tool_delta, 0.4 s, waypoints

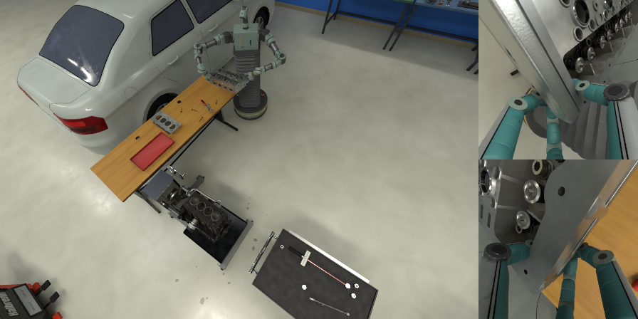R -460 1559 2001, 26 87 41, -55 48 -68, 24, tips 0 -24 143, 9 15 146, 1 19 138. L -69 1566 1951, -67 69 28, -54 -71 46, 26, tips 0 23 144, -3 -18 143, -12 -18 142. Base. Camera 2515, -7 87 49, 100 9 0

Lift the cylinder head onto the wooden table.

R500492480503502500485t500518491i467471463m511473484 L505513481498502499485t500476486i474534467m524525479 B497494500
